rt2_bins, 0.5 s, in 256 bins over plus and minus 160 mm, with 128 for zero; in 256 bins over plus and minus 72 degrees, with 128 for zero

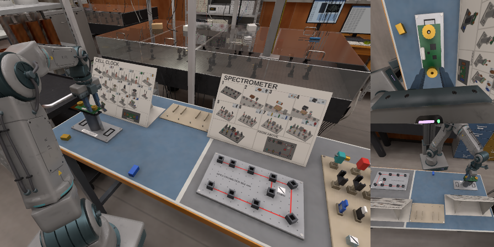R 514 213 154, 0 0 -100, 97 -25 0, 37. Base. Camera -78 -333 595, 77 16 -62, 19 -98 -1

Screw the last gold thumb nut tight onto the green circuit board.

0 128 128 128 128 127 233 169 128 128 128
